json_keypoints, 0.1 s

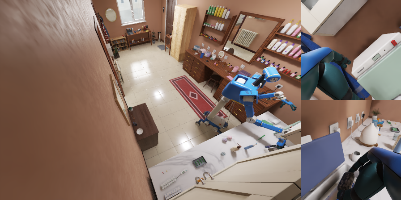R 682 -445 122, 54 -21 -82, -37 -93 -1, 30, tips 14 15 125, 15 75 125, 6 45 63. L 552 119 287, 51 -19 -84, -79 29 -54, 96, tips 15 12 123, 21 -106 124, 4 -106 125. Base. Camera -155 -1753 1570, -49 40 -77, 69 72 -6
{"right": {"points": [617.7, -420.0, 220.6, 691.0, -421.8, 122.4, 672.8, -467.9, 122.1], "thumb": [14.5, 15.3, 124.6], "index": [14.8, 74.9, 125.3], "middle": [6.5, 44.8, 63.0]}, "left": {"points": [490.6, 141.6, 387.8, 506.3, 135.9, 255.6, 597.8, 102.8, 318.7], "thumb": [15.0, 12.0, 122.9], "index": [21.3, -105.7, 124.2], "middle": [4.1, -106.5, 125.1]}, "base": [0.0, 0.0, 0.000]}

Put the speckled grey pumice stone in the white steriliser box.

{"right": {"points": [631.0, -428.7, 200.8, 700.9, -438.9, 102.3, 687.8, -471.2, 102.5], "thumb": [15.2, 29.2, 122.6], "index": [16.3, 60.9, 122.4], "middle": [6.5, 44.9, 62.9]}, "left": {"points": [490.8, 141.4, 387.7, 506.5, 135.7, 255.5, 598.0, 102.6, 318.6], "thumb": [15.1, 12.7, 122.9], "index": [21.2, -105.8, 123.6], "middle": [4.1, -106.7, 125.1]}, "base": [0.0, -0.1, 0.000]}
